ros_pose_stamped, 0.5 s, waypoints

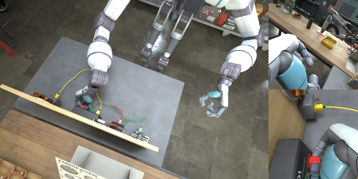R 883 -180 51, 60 35 -72, 3 -91 -41, 5, tips 21 40 132, 26 74 137, 9 57 77. L 574 425 189, 68 -46 -57, -57 -82 0, 12, tips 24 -36 134, 26 -81 135, 8 -54 93. Camera 933 110 935, -33 -9 -94, -48 87 8
right_pose: {position: {x: 0.8831, y: -0.1797, z: 0.0513}, orientation: {x: -0.926, y: 0.053, z: -0.313, w: 0.205}}
right_gripper: {position: 0.0052}
right_thumb: {thumb_x: 0.0209, thumb_y: 0.0399, thumb_z: 0.1320}
right_index: {index_x: 0.0265, index_y: 0.0742, index_z: 0.1369}
right_middle: {middle_x: 0.0087, middle_y: 0.0569, middle_z: 0.0770}
left_pose: {position: {x: 0.5739, y: 0.4248, z: 0.1890}, orientation: {x: 0.846, y: -0.265, z: 0.442, w: 0.136}}
left_gripper: {position: 0.0117}
left_thumb: {thumb_x: 0.0241, thumb_y: -0.0355, thumb_z: 0.1338}
left_index: {index_x: 0.0261, index_y: -0.0811, index_z: 0.1352}
left_middle: {middle_x: 0.0081, middle_y: -0.0541, middle_z: 0.0934}

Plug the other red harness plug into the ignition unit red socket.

right_pose: {position: {x: 0.8844, y: -0.1792, z: 0.0502}, orientation: {x: -0.926, y: 0.053, z: -0.313, w: 0.205}}
right_gripper: {position: 0.0174}
right_thumb: {thumb_x: 0.0230, thumb_y: 0.0316, thumb_z: 0.1330}
right_index: {index_x: 0.0255, index_y: 0.0837, index_z: 0.1356}
right_middle: {middle_x: 0.0087, middle_y: 0.0558, middle_z: 0.0849}
left_pose: {position: {x: 0.5743, y: 0.4248, z: 0.1887}, orientation: {x: 0.846, y: -0.265, z: 0.442, w: 0.136}}
left_thumb: {thumb_x: 0.0240, thumb_y: -0.0356, thumb_z: 0.1338}
left_middle: {middle_x: 0.0081, middle_y: -0.0539, middle_z: 0.0942}
